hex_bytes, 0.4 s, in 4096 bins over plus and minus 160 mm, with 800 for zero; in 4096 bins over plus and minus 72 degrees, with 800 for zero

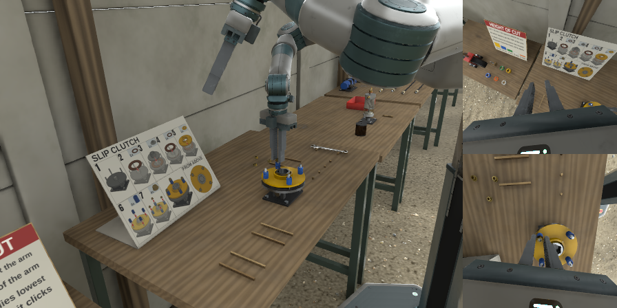R 140 503 1141, 0 100 0, 68 0 -73, 21. L -56 161 778, -48 88 3, 7 0 100, 28. Base. Camera 628, -2 39 92, 100 5 0

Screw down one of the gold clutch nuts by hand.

8047FD7FF7FF8017FAEDE800800800800800800C84800800800
